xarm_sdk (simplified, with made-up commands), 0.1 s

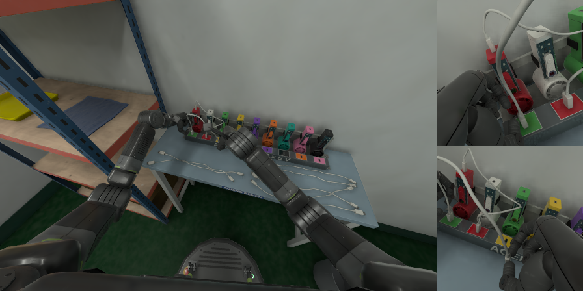R 501 24 116, 17 39 -90, 97 -22 9, 1, tips 17 35 106, 20 57 108, 6 45 62, -10 43 56, -22 42 51. L 635 183 68, 12 -35 -93, -96 21 -20, 8, tips 19 -30 107, 18 -62 108, 6 -44 66, -10 -40 59, -22 -40 53. Base. Camera 92 5 580, 65 4 -76, 5 -100 0
right.set_servo_cartesian([500.9, 23.9, 116.1, 174.5, -24.9, 79.6])
right.set_gripper_position(7)
right.move_thumb(17.2, 35.2, 106.1)
right.move_index(19.7, 57.3, 107.8)
right.move_middle(6.4, 44.6, 62.4)
right.move_ring(-9.9, 42.8, 55.7)
right.move_little(-21.8, 41.7, 50.7)
left.set_servo_cartesian([634.9, 183.0, 68.3, -167.7, -17.8, -106.4])
left.set_gripper_position(73)
left.move_thumb(18.8, -29.7, 106.9)
left.move_index(17.9, -62.3, 107.6)
left.move_middle(6.3, -43.7, 66.2)
left.move_ring(-9.7, -40.5, 58.7)
left.move_little(-21.7, -40.0, 53.4)
base.move(0.0, 0.0, 0.0)

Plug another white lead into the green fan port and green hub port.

right.set_servo_cartesian([501.0, 23.9, 115.7, 174.5, -24.9, 79.5])
right.set_gripper_position(0)
right.move_thumb(17.7, 41.7, 102.8)
right.move_index(20.5, 49.5, 103.3)
right.move_middle(6.4, 44.6, 62.8)
right.move_ring(-10.3, 42.6, 56.0)
right.move_little(-21.4, 41.7, 50.7)
left.set_servo_cartesian([635.5, 188.4, 71.6, -164.4, -14.4, -106.5])
left.set_gripper_position(74)
left.move_thumb(18.2, -30.6, 106.7)
left.move_index(17.3, -62.9, 107.5)
left.move_middle(6.3, -43.7, 72.3)
left.move_ring(-9.7, -39.0, 62.3)
left.move_little(-20.9, -39.1, 57.8)
base.move(0.0, 0.1, 0.0)
